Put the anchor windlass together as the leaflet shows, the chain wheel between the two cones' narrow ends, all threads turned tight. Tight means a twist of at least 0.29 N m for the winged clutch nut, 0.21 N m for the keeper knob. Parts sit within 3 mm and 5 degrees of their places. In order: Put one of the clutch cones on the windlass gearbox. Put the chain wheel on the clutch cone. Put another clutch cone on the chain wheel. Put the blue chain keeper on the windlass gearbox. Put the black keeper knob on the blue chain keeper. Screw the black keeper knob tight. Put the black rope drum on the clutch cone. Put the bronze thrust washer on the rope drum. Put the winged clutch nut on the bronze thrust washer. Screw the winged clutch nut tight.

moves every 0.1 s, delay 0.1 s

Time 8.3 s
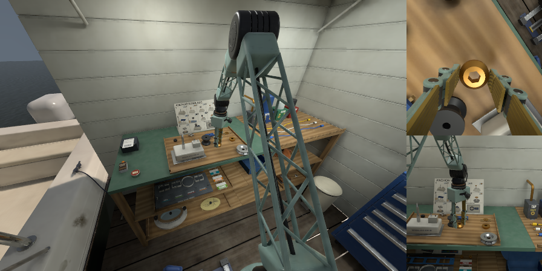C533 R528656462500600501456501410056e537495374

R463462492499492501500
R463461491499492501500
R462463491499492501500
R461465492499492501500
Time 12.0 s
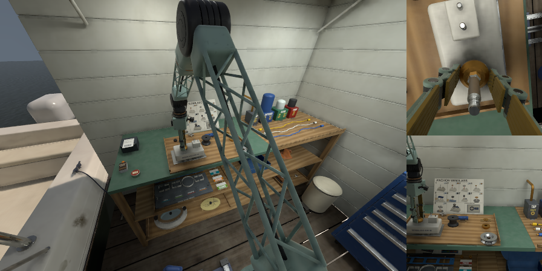C533 R465653445500600500502500400056e500493362

hold
hold
hold
R500500500500500500514
hold
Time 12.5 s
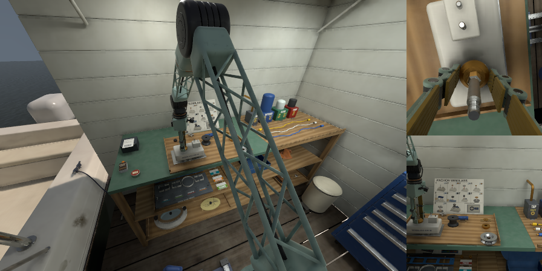C533 R464654446500600500502500400056e500493362

hold
hold
hold
hold
R500488500
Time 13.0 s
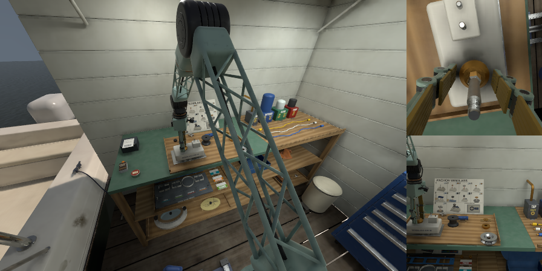C533 R464654446500600500502500400071e500493362

R500475500
R501459499
R500451500500500500540
R500447500499500500540
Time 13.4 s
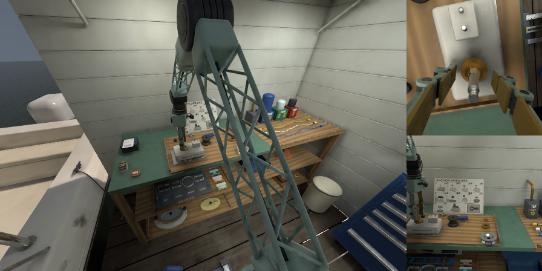C533 R465644445500600501502501400071e502488358

R502448500499500500540
R509455502499500500540
R519464502499500500531
R532481505
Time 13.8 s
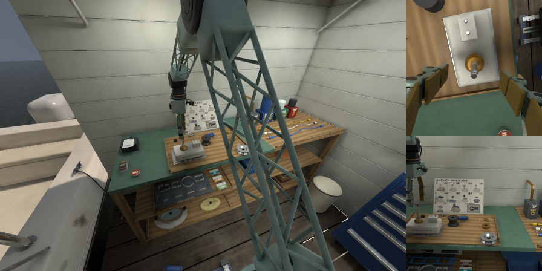C533 R466621446500600501502501400108e507480350

R544497506
R551509507
R552514506
R551518505
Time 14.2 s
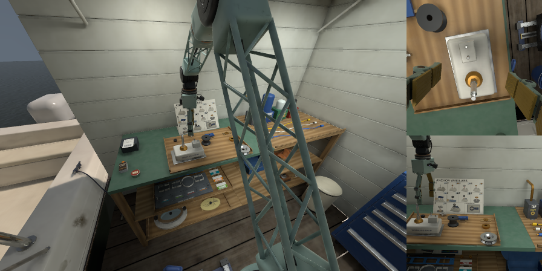C533 R484618448499600500502500400124e516477349

R550520506
R550522506
R549522506
R549522505
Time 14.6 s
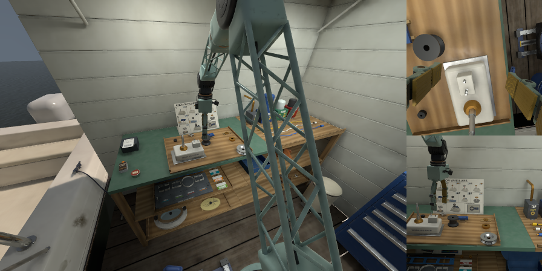C533 R506626451499600500502500400124e527478353

R549522506
R549523506
R549523506
R549522506
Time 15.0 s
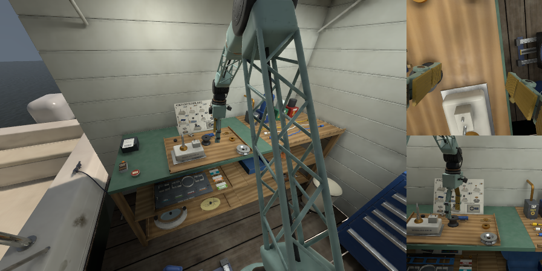C533 R527636453498600500502500400124e537481359

R549522506
R548522506
R549522506
R549522506
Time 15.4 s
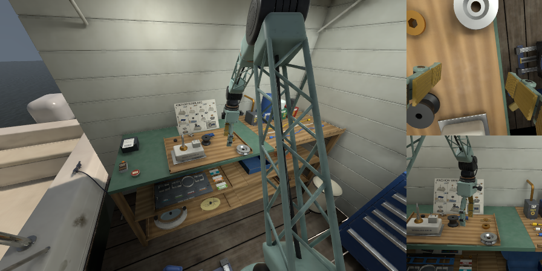C533 R549646456499600499502499400124e549486365

R548522506
R547522505
R545521505
R536516505
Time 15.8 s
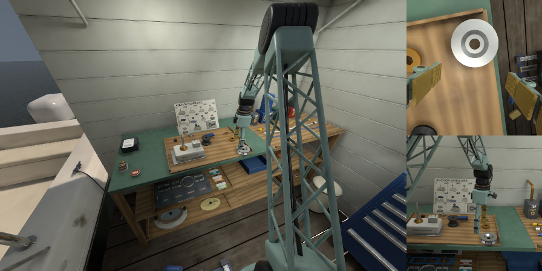C533 R570656458499600499502499400124e561493371

R524510503
R511505501
hold
R499500500
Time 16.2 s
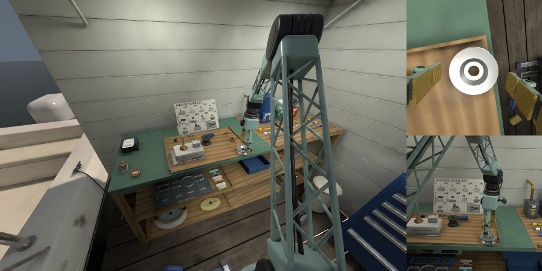C533 R582661460499600500502500400124e568497374

hold
R500501500
R499509501
R498516501
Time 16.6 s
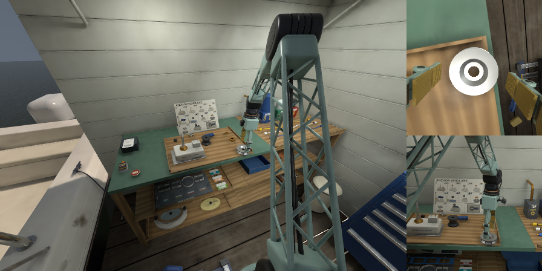C533 R582661460500600500502500400124e567497374

R498520500
R499518500
R500515500
R500512500
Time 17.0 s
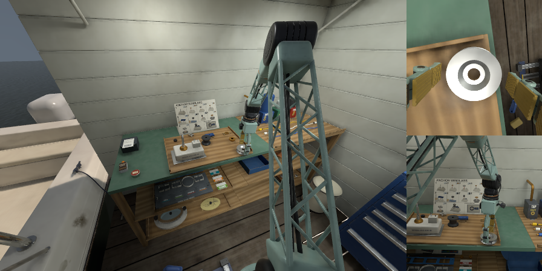C533 R581669460500600500502500400124e567501378

R500506500
hold
hold
R500499500500500500466
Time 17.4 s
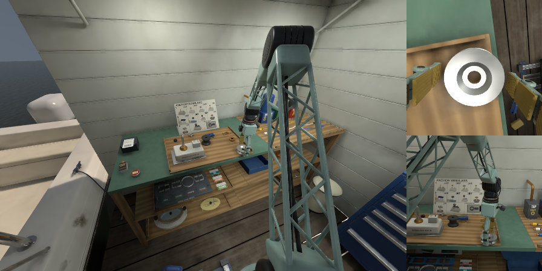C533 R581672460500600500502500400124e568503379

R500500500
hold
hold
hold
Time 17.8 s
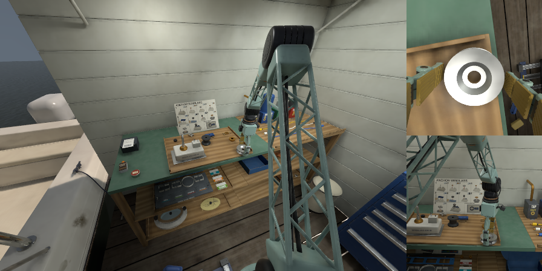C533 R581672460500600500502500400110e568503379

hold
hold
hold
R498490500
R495478500
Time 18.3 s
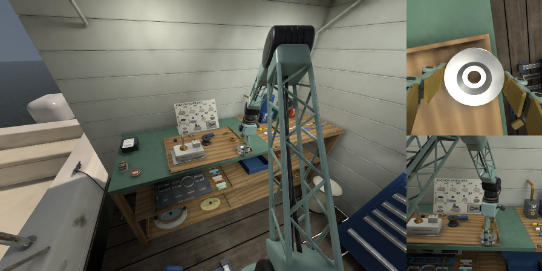C533 R581672460500600500502500400102e568502379

R484465498500501500500
R471460496500503500500
R460464495500503499500
R455472494500503500500
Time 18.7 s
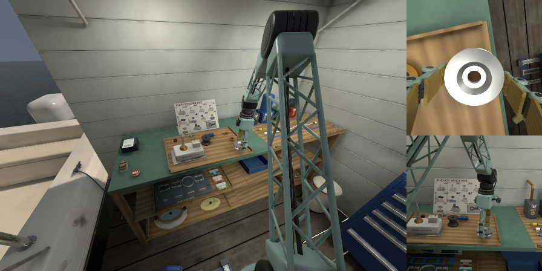C533 R572658459500600500499500400102e563495373

R453478495499503500500
R453477495499503501500
R453476495500503501500
R453476494500503501500
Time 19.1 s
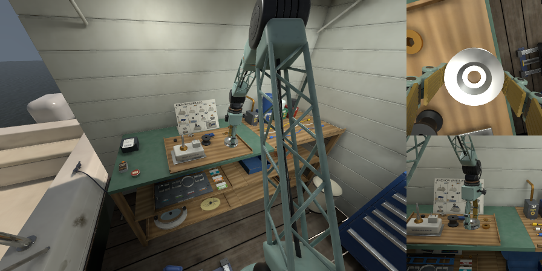C533 R551649456501600500494500400102e550488367

R453476494500503501500
R453477495499504501500
R453476494499504502500
R453476495500503502500
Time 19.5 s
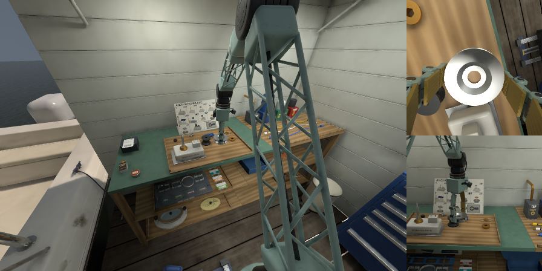C533 R531640454501600500488500401102e539483361

R453477494500503501500
R453477494500503501500
R453477494500503501500
R453477495500503501500
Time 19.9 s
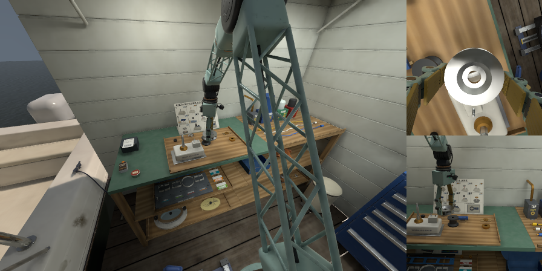C533 R510630451501600500483501401102e529479356

R452476495500503501500
R453477495500503501500
R454481494500503501500
R453486494500503502500
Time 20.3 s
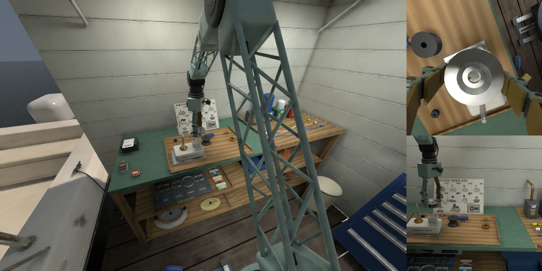C533 R489621449501600500478501402102e519478351

R452491495500503502500
R454494495500503501500
R464497496500503501500
R476497497500503501500
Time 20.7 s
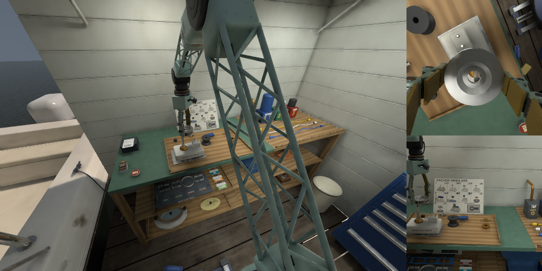C533 R469619446501600500473500404102e509479349

R489498498
hold
hold
hold
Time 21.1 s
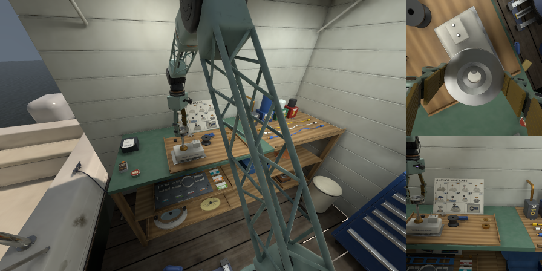C533 R464619445500600500472500404102e506480349

hold
R500497500
R500501500
R500509500
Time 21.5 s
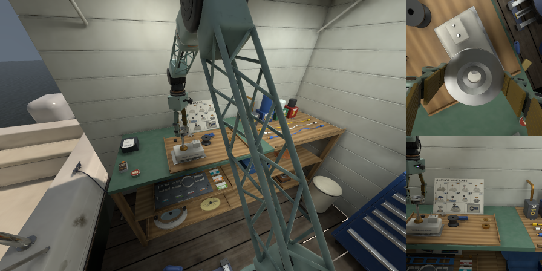C533 R464619446500600500472500404102e506480349

R500516500
R500518500
R501521499
R500529500
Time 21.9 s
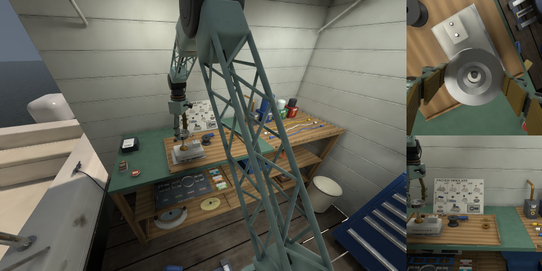C533 R464627446500600500472500404102e505482352

R500534500
R500533499
R501528499
R500524500
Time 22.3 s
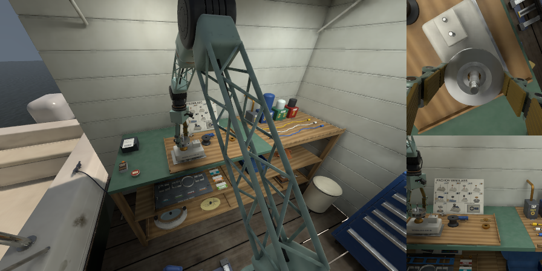C533 R464643446500600500472500404102e502488358

R500519499
R500513499
R500505500
hold
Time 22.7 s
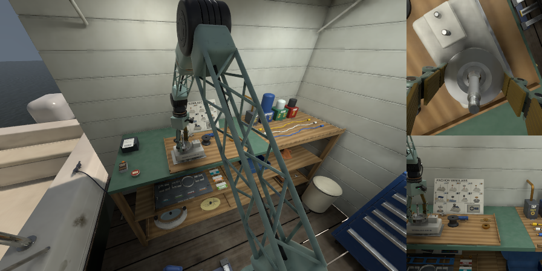C533 R464652445500600500472500404102e501492361

R500498500
hold
hold
R501498499
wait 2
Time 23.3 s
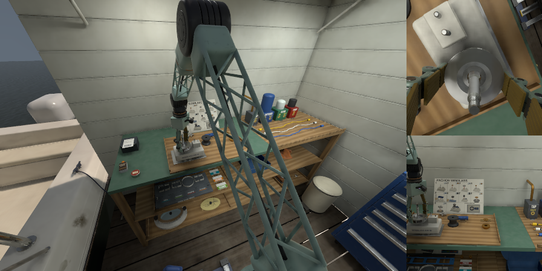C533 R465652445500600500472500404102e501492362

R500501500500500500514
hold
hold
hold
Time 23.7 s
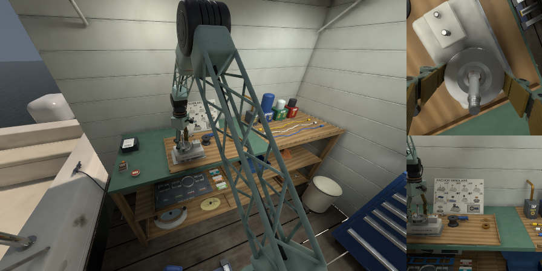C533 R464652446500600500472500404115e501492362

hold
hold
R500488500
R500475500
R500461499
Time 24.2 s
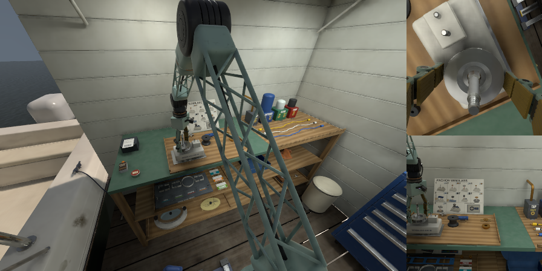C533 R465651445500600500472500404116e501492361

R500455500500500500462
R501450500
R502450501
R508456505
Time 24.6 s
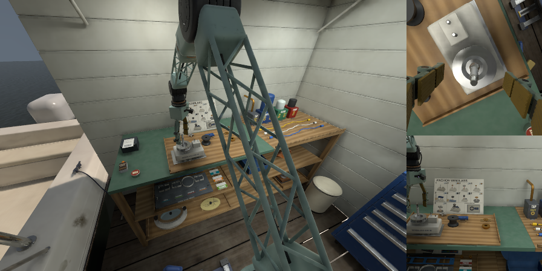C533 R465631445500600501472501404109e504483353

R517467508
R529483515
R538498519
R544510522
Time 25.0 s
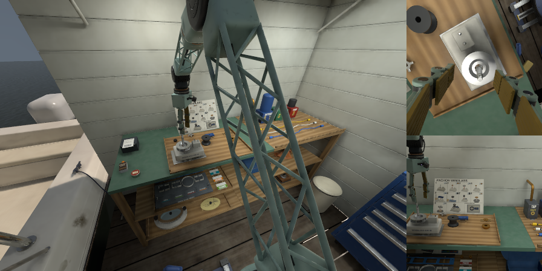C533 R472616449500600501472501404078e510479350

R545515522
R544518522
R543520522
R543522521
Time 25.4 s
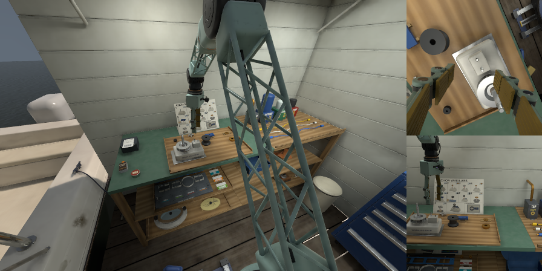C533 R491622459499600500472499404078e519483358

R542523521
R542523521
R542523521
R542523520
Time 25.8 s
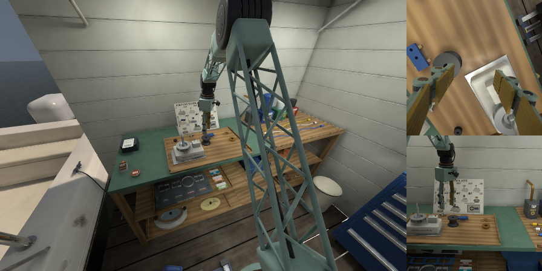C533 R510631468499600499472499404078e528489367

R542523521
R542522521
R542522521
R542523520
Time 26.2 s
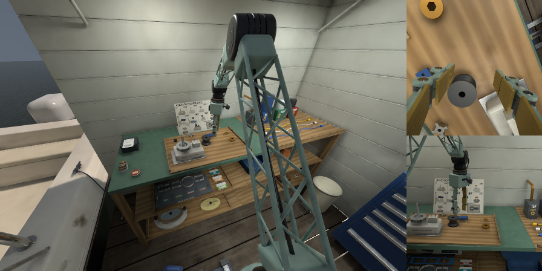C533 R528641477499600499472499404078e537498376

R542523521
R542523521
R542522521
R541522520
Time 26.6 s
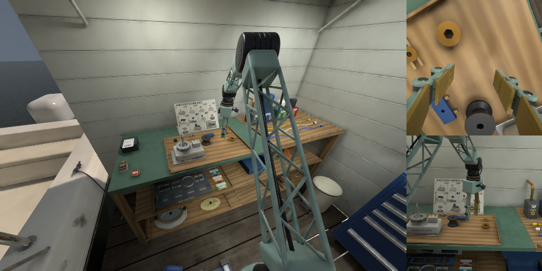C533 R547651486499600499472499404078e547508385

R538521519
R529516515
R519511510
R509505505
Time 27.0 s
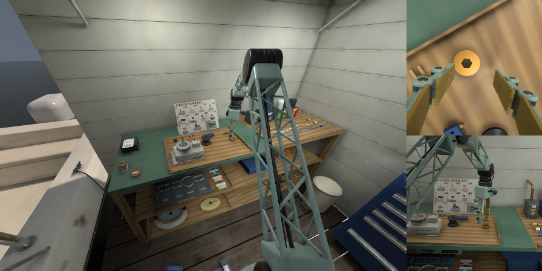C533 R563660494499600499472499404078e556518392

hold
R499499500
hold
R500502500
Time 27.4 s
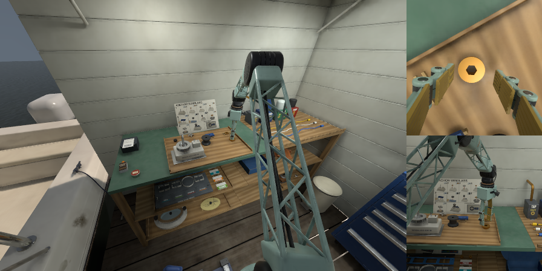C533 R565661495500600500472500404078e558519392

R500509502
R501516504
R502518504
R501514502
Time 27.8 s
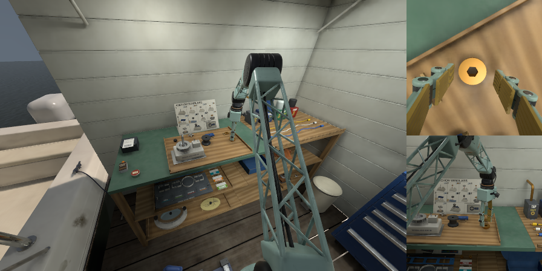C533 R565665496500600500472500404078e558522394

R500508501
hold
hold
R500499500500500500466
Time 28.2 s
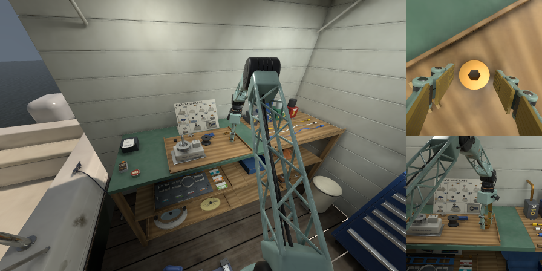C533 R566669497500600500472500404078e558524395

hold
hold
hold
hold
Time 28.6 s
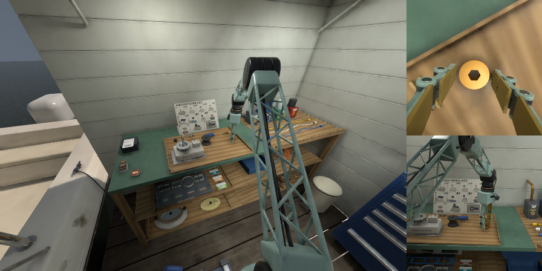C533 R566669497500600500472500404064e558524395

hold
hold
hold
R496490498
R491479495500498500500
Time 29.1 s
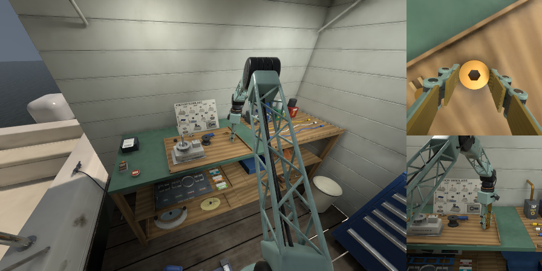C533 R566669497500600500472500404057e558524395

R478470489500496500500
R466470483500495500500
R459472479499494499500
R457474478499494500500
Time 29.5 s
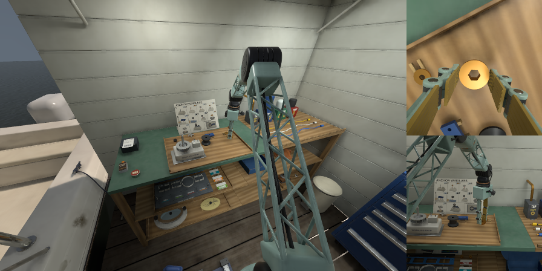C533 R557659492500600501476501403057e553514389

R457477479498494501500
R457476478498494501500
R456476479498494501500
R456476478499494500500
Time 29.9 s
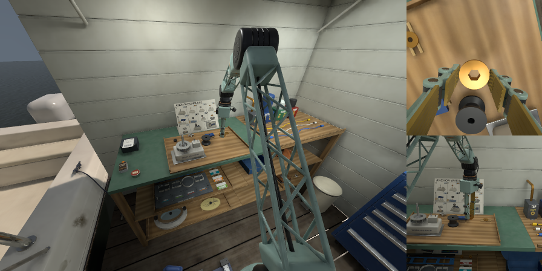C533 R538648482500600501485501401057e542502380

R457476478499494501500
R456476478499493501500
R457476479498493501500
R456476479498494501500
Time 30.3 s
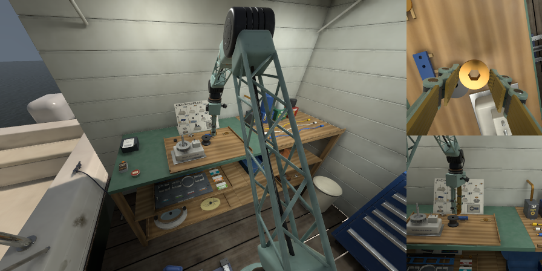C533 R519638473500600502495502400057e531493371

R457476479499494501500
R456477478499494501500
R456476478499494501500
R457477478499494500500
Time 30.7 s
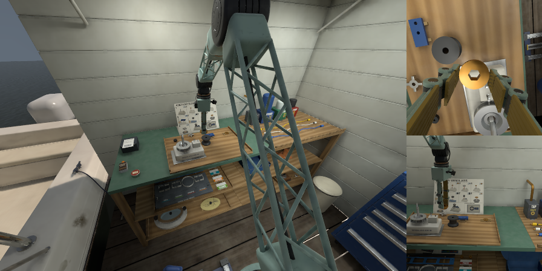C533 R499628463500600501504501400057e522486362

R456477478499494500500
R456479478499494501500
R456484478499494501500
R457490479499494501500
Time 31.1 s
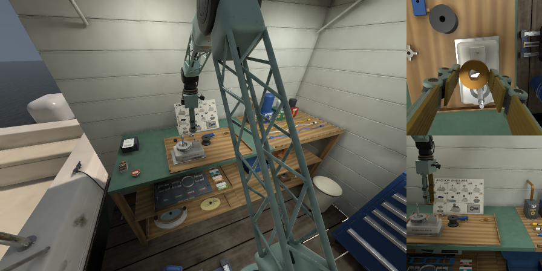C533 R480618453501600501514501401057e514480353

R465496484499494501500
R477499489499495501500
R489500494499497502500
hold
